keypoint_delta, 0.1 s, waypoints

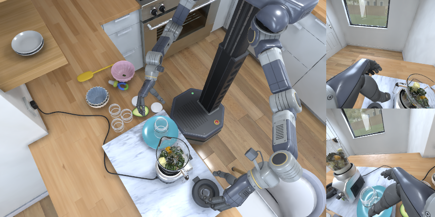R -18 989 493, 42 67 -62, -83 1 -55, 96, tips 15 -12 123, 21 106 124, 4 106 126, -13 107 122, -28 104 102. L 183 774 99, -54 79 29, 48 0 88, 70, tips 15 -4 125, 21 -89 125, 4 -89 126, -13 -90 121, -27 -92 108. Camera 1210, 3 90 44, 100 -3 0

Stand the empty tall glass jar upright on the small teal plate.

R493467509501499501502500500t500500500i500500500m500500500r500500500l500500500 L500500500498500496502500504t500500500i500500500m500500500r500500500l500500500
